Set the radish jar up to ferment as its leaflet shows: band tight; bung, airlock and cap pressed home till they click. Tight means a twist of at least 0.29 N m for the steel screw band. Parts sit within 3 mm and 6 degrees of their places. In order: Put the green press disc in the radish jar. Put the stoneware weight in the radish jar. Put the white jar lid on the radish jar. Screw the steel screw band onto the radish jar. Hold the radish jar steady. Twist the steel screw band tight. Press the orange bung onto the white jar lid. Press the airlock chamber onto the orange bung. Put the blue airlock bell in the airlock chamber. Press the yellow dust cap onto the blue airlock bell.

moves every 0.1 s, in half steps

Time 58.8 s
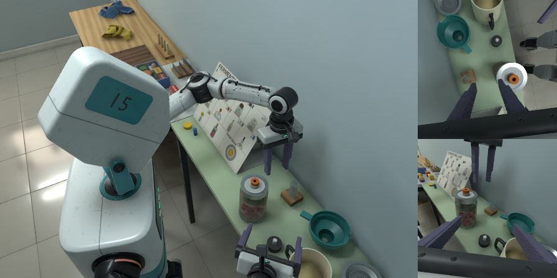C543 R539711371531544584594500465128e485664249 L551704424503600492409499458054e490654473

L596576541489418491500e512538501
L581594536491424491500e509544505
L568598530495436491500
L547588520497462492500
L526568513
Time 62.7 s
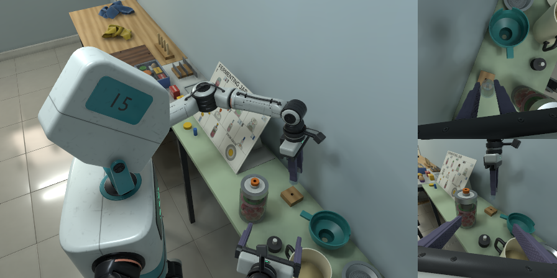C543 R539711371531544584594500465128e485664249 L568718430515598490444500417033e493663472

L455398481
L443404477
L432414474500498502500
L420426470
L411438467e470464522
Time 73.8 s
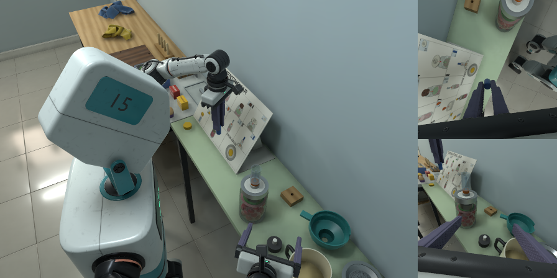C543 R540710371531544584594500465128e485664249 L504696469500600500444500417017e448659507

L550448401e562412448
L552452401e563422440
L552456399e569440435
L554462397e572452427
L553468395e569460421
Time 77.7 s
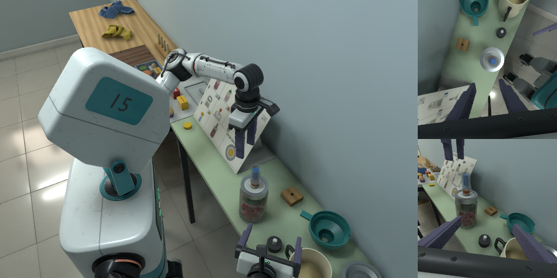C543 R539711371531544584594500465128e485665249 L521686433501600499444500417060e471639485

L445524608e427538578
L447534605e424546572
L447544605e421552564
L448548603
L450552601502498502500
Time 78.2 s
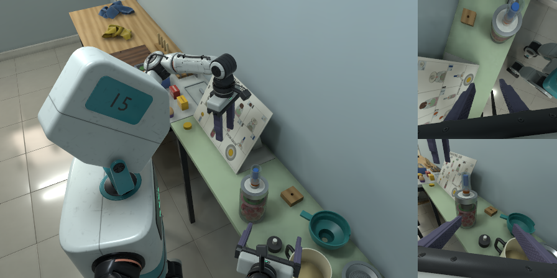C543 R539710371531544584594500465128e485664249 L507695461501600499444500417060e449653504

L452554599502492502500
L452556599502466502500
L454558596502444502500
L454560596500454502500
L454562596500476502500
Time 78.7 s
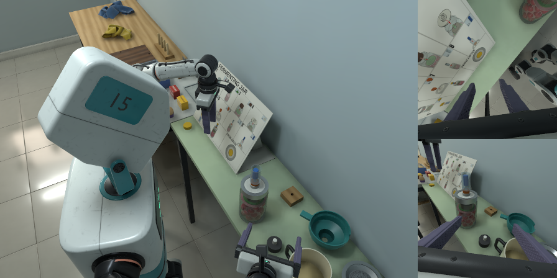C543 R539711371531544584594500465128e485664249 L493711488500600499471499404060e427669511

L453562594502490500500
L453562592
L453564594e436540488
L453566594e444538487
L453566592e450532486
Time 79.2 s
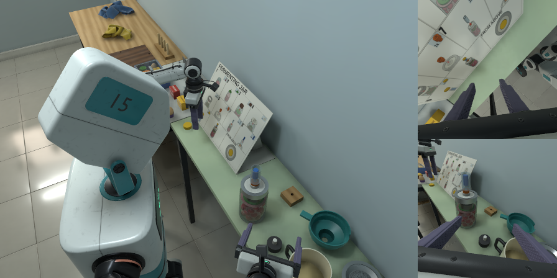C543 R539711371531544584594500465128e485664249 L480729514500600499476499403060e408681509

L453564590e460524487
L453564589
L456562584
L466554567
L477542545
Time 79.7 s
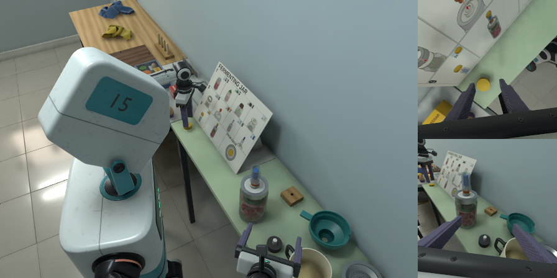C543 R539710371531544584594500465128e485664249 L468746536500600499476499403060e399685506

L491522523
hold
hold
hold
hold
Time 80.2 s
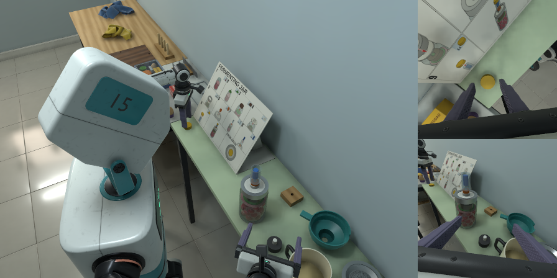C543 R539711371531544584594500465128e485664249 L467749539500600500476500403060e399685506

hold
L500512498
L502526498
L502532498
L502528498
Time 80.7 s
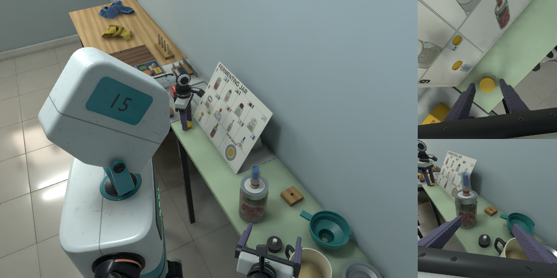C543 R539711371531544584594500465128e485664249 L467754539500600500476500403060e399684506

L500516500
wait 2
L500500500500500500460
L500500500500500500460
L500500500500500500460
hold
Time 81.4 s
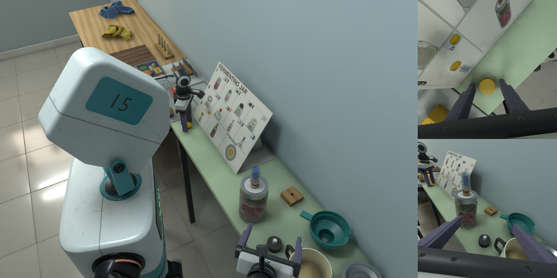C543 R539711371531544584594500465128e485664249 L467755539500600500476500403052e399684506

L500500500500500500460
L500500500500500500490
L500500500500500500490
L500500500500500500490
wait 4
L503476496
L508450487e506508501
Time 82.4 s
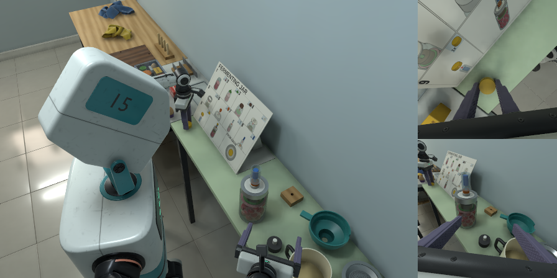C543 R539710371531544584594500465128e485664249 L467752538500600500476500403040e399684506

L520432463
L533424440
L541422422498500502500
L546426414
L547430410
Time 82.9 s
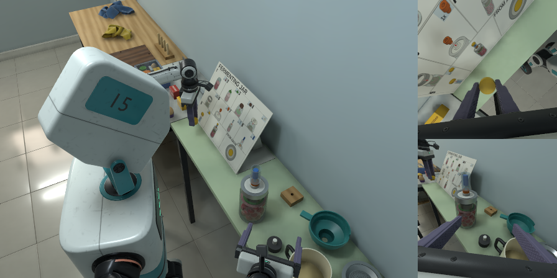C543 R539711371531544584594500465128e485664249 L476734522500600501476501403040e404682508

L547432408
L549434405
L550438403
L550440403
L550440403
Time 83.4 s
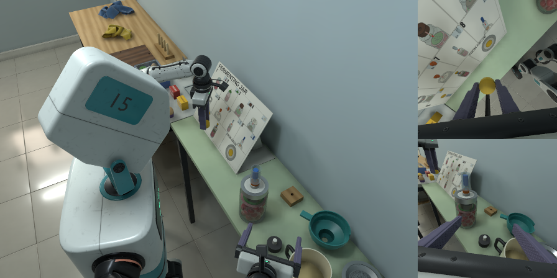C543 R539711371531544584594500465128e485664249 L489716496500600501476500403040e420673511

L550442401e580448496
L552446401e581438488
L552448401
L552450399
L554452397
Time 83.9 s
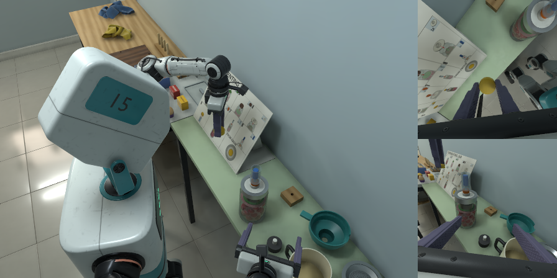C543 R539710371531544584594500465128e485664249 L505699466499600500476500403040e444657507

L554454399
L554458399e582446446
L554460397e577446436
L555464394e576452428
L555472392e573460422
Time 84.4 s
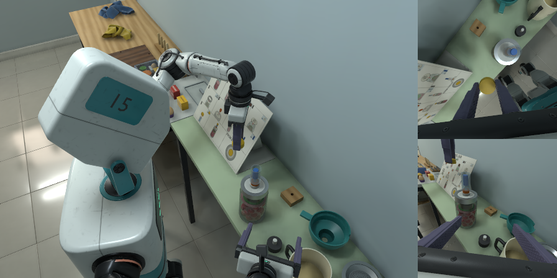C543 R539710371531544584594500465128e485664249 L520688438499600500476500403040e467642491

L555482394e569470419
L552492401e563480420
L543510424e547492438
L530522450
L513518478
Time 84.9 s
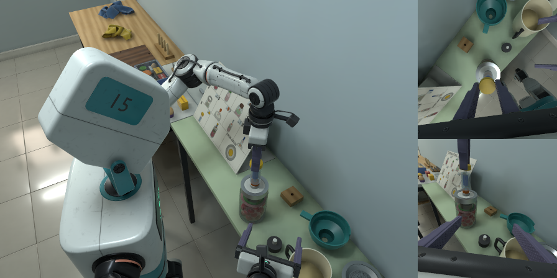C543 R539711371531544584594500465128e485664249 L531690417499600500476500403040e482638472

L503506496
hold
hold
hold
L500506500
L498510500
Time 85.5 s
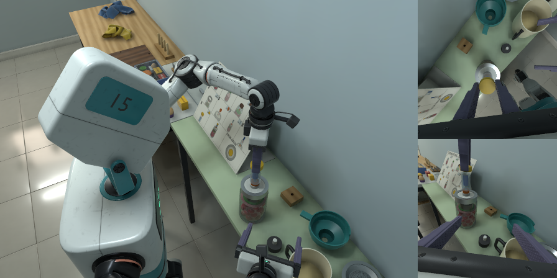C543 R539711371531544584594500465128e485664249 L531690417500600500476500403040e482638472

L498512500502500500500
L500510500
L500510500
L500512500
L500512500
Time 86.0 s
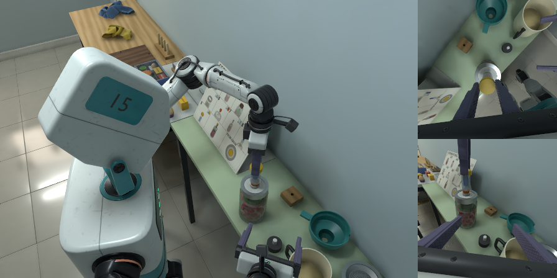C543 R539711371531544584594500465128e485664249 L531693417500600501476500403040e483639473

L500512500
L500512500
L500510500
L500514500
hold
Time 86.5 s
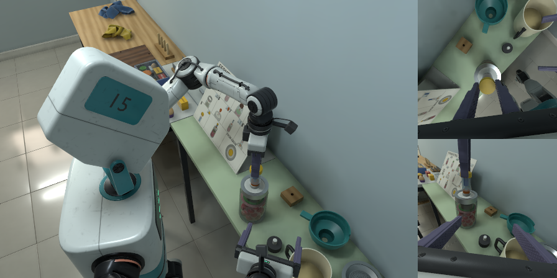C543 R539710371531544584594500465128e485664249 L531695417500600500476500403040e483640473

hold
L502500500500500500500
hold
hold
hold
L502500500500500500515
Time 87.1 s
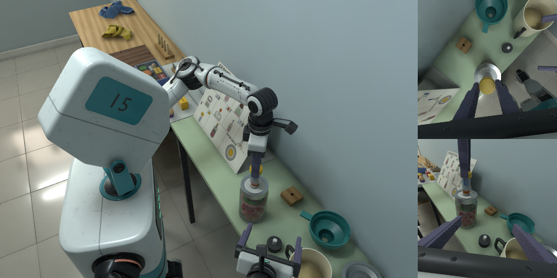C543 R539710371531544584594500465128e485664249 L531695417500600500476500403040e483640473

hold
hold
L500502500
hold
hold
hold
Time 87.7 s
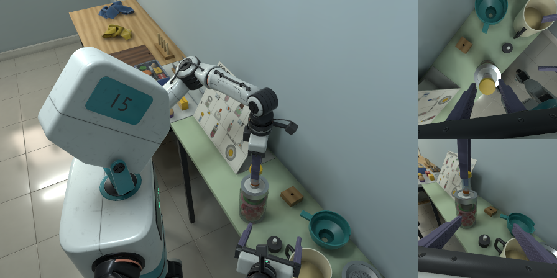C543 R539710371531544584594500465128e485664249 L531695417500600500476500403055e483640473

L498476500
L495452505
L480446515
L462454531
L438468550
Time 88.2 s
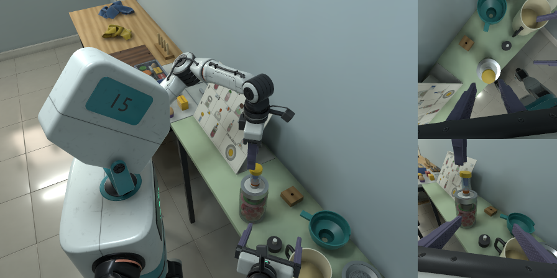C543 R539711371531544584594500465128e485664249 L527685420500600500476500403055e479637475

L423488560e440500566
L430500555e443504559
L448506539
L472504520
hold
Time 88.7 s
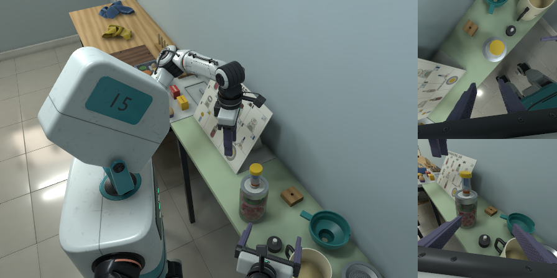C543 R539710371531544584594500465128e485664249 L511684432501600500476500403055e467638489

hold
L500502500
hold
hold
hold
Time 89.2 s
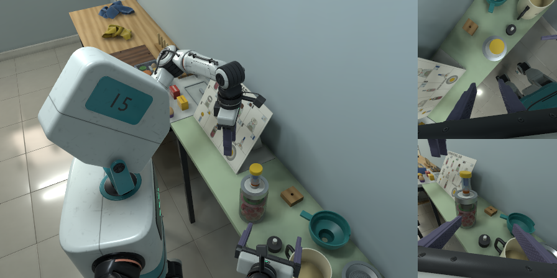C543 R539711371531544584594500465128e485664249 L511684432500600500476500403055e467638489

hold
hold
hold
hold
hold
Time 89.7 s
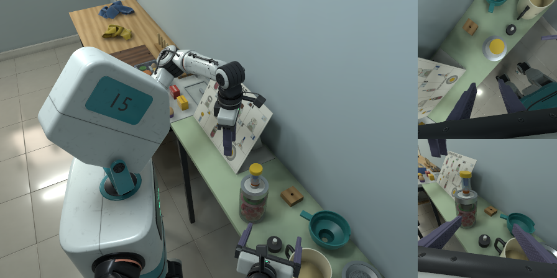C543 R539710371531544584594500465128e485664249 L511684432500600500476500403055e467638489

done
